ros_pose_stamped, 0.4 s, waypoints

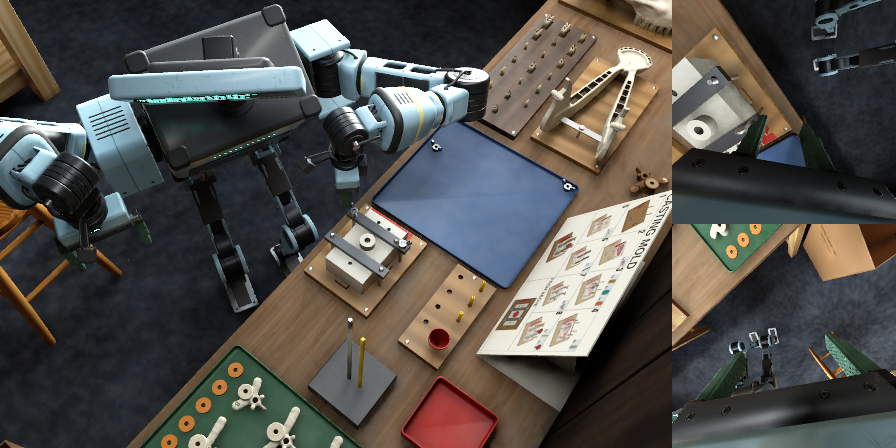R 381 -323 278, 0 0 -100, 0 -100 0, 110. L 361 156 113, 0 -1 -100, -92 39 0, 46. Base. Camera 1021 -187 1201, -47 22 -85, 45 89 -1
right_pose: {position: {x: 0.3806, y: -0.3233, z: 0.2784}, orientation: {x: -1.000, y: 0.000, z: 0.000, w: 0.000}}
right_gripper: {position: 0.1100}
left_pose: {position: {x: 0.3610, y: 0.1557, z: 0.1132}, orientation: {x: 0.552, y: -0.834, z: 0.002, w: 0.001}}
left_gripper: {position: 0.0460}
base: {forward: 0.0000, left: 0.0000, turn_left: 0.000}

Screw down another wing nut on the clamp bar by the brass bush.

right_pose: {position: {x: 0.3804, y: -0.3225, z: 0.2789}, orientation: {x: -1.000, y: 0.000, z: -0.001, w: 0.000}}
left_pose: {position: {x: 0.4004, y: 0.1836, z: 0.1139}, orientation: {x: 0.553, y: -0.834, z: 0.002, w: 0.003}}
left_gripper: {position: 0.0457}
base: {forward: -0.0001, left: 0.0002, turn_left: 0.000}
